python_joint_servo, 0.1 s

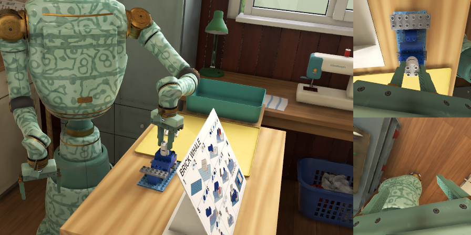R joints 3 -1 -6 95 36 -114 43, 358 -203 713, 0 0 -100, 0 -100 0, 110. L joints 49 34 -47 97 102 -132 33, 474 219 910, -1 0 -100, -85 -52 1, 30. Torso joints 368. Base. Camera 1562 -251 1579, -82 38 -43, 39 92 7
right.servo_j([0.053, -0.021, -0.100, 1.666, 0.630, -1.987, 0.753])
right.gripper.move(0.110)
left.servo_j([0.848, 0.593, -0.813, 1.698, 1.779, -2.303, 0.584])
left.gripper.move(0.030)
torso.move(0.368)
base.move(0.000, 0.000, 0.000)

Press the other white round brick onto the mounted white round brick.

left.servo_j([0.843, 0.594, -0.811, 1.700, 1.775, -2.300, 0.581])
left.gripper.move(0.000)
base.move(0.000, 0.000, 0.001)
